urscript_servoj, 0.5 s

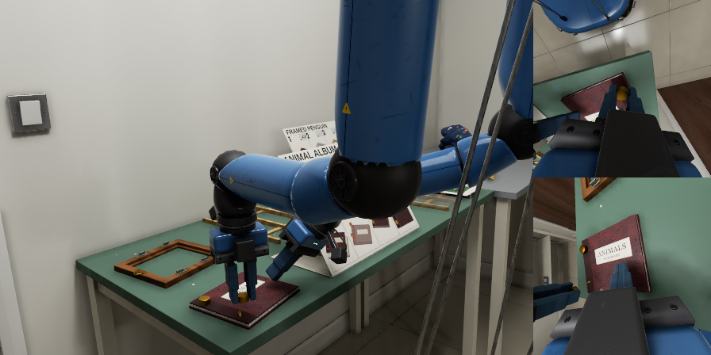R joints -27 -4 79 18 -35 14, 462 27 46, 49 46 -74, 16 -88 -44, 0. L joints -10 -2 91 0 -89 166, 415 154 65, 0 0 -100, 42 91 0, 22. Torso joints 830. Base. Camera -153 609 433, 71 -67 -21, -69 -72 -5
servoj([-0.4758, -0.0764, 1.3840, 0.3207, -0.6124, 0.2412]) # right
rq_move(255) # right
servoj([-0.1804, -0.0388, 1.5931, 0.0025, -1.5531, 2.8912]) # left
rq_move(196) # left
set_torso([0.830])
set_base([0.000, 0.000, 0.0000])

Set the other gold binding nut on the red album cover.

servoj([-0.4749, -0.0622, 1.3556, 0.3281, -0.5994, 0.2327]) # right
rq_move(254) # right
servoj([-0.1808, -0.0096, 1.5251, 0.0025, -1.5148, 2.8880]) # left
rq_move(255) # left
set_base([0.000, 0.000, 0.0001])
